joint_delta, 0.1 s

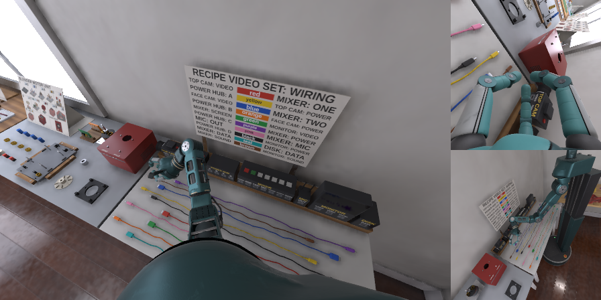R joints 4 30 79 52 -112 7, 607 147 154, 55 66 -51, 83 -36 43, 19, tips 0 -18 152, 15 9 152, -15 9 152. Torso joints 742. Base. Head -18 50. Camera 104 -23 783, 61 -20 -76, -30 -95 0

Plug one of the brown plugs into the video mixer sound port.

R500502508503494508501t500500500i500500500m500500500 T475 B500500500
